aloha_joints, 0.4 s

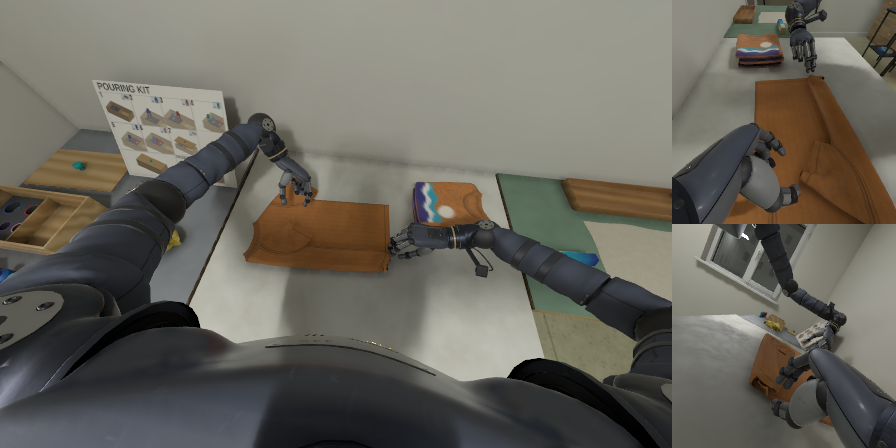R joints 37 55 -72 91 142 -52 -96, 386 -131 37, -16 54 -83, 8 84 53, 20, tips 14 30 124, 23 64 125, 6 65 125, -10 40 66, -21 39 59. L joints 54 32 -58 63 94 -92 -39, 499 191 74, -57 9 -82, -22 94 26, 29, tips 15 -16 124, 15 -77 125, 6 -44 74, -10 -40 66, -22 -39 59. Torso joints 745. Base. Head 8 60. Camera 116 9 639, 49 7 -87, 14 -99 0
[0.944, 0.557, -1.006, 1.103, 1.644, -1.612, -0.682, 0.30, 0.015, -0.016, 0.124, 0.015, -0.077, 0.125, 0.006, -0.044, 0.074, -0.010, -0.040, 0.066, -0.022, -0.039, 0.059, 0.639, 0.954, -1.258, 1.591, 2.483, -0.899, -1.683, 0.21, 0.014, 0.030, 0.124, 0.023, 0.064, 0.125, 0.006, 0.065, 0.125, -0.010, 0.040, 0.066, -0.021, 0.039, 0.059, 0.745, 0.000, 0.000, 0.000, 0.141, 1.049]

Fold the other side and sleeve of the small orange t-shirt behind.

[0.944, 0.557, -1.006, 1.103, 1.644, -1.612, -0.682, 0.30, 0.015, -0.016, 0.124, 0.015, -0.077, 0.125, 0.006, -0.044, 0.073, -0.010, -0.040, 0.066, -0.021, -0.039, 0.059, 0.752, 1.050, -1.363, 1.806, 2.273, -0.624, -1.351, 0.25, 0.015, 0.027, 0.124, 0.023, 0.067, 0.125, 0.006, 0.066, 0.125, -0.010, 0.040, 0.066, -0.021, 0.039, 0.059, 0.745, 0.000, 0.000, 0.000, 0.143, 1.047]
